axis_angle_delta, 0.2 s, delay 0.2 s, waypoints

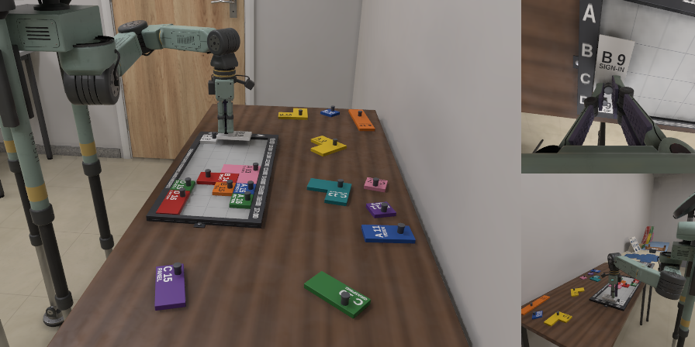R 528 182 57, 0 0 -100, 17 -99 0, 12. Base. Camera 764 -1048 517, -9 89 -44, 99 11 1

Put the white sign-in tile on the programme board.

position: -0.2 0.2 -1.5; rotation: -0.31 -0.24 0.92 0.7; gripper: 0.0
base: 0.0 0.0 0.0
